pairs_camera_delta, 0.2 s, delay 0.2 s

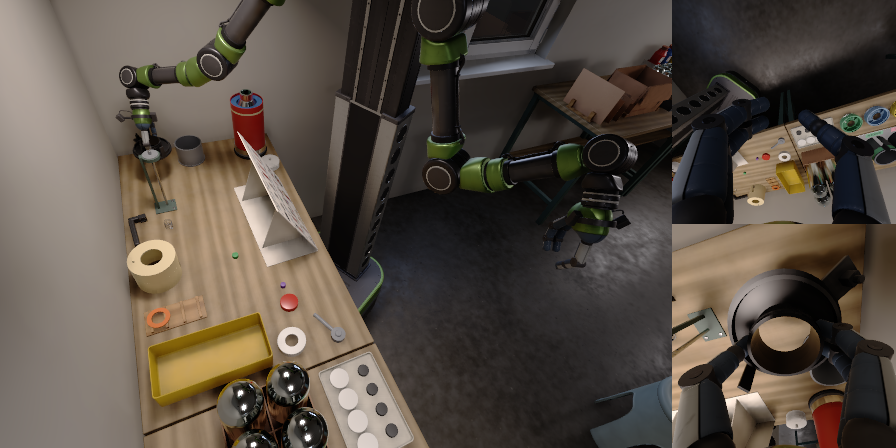R -701 -302 1359, -13 65 75, -25 -76 61, 63, tips 0 -40 145, 12 40 147, -12 40 147. L 496 69 805, -11 66 74, -3 75 -67, 32, tips 0 25 145, 12 -24 146, -12 -24 146. Base. Camera 1041, 11 -66 -74

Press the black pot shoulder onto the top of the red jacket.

R: position x=+35 y=-32 z=+35 rotation rx=+5.5 ry=-21.5 rz=-22.5 grip=-15 thumb thumb_x=+0 thumb_y=+33 thumb_z=-10 index index_x=+0 index_y=-29 index_z=-6 middle middle_x=+0 middle_y=-29 middle_z=-6 | L: position x=+0 y=+1 z=+0 rotation rx=+0.0 ry=-0.1 rz=+0.1 thumb thumb_x=+0 thumb_y=+0 thumb_z=+0 index index_x=+0 index_y=+0 index_z=+0 middle middle_x=+0 middle_y=+1 middle_z=+0 | base forward=+0 left=+0 turn_left=+0.0
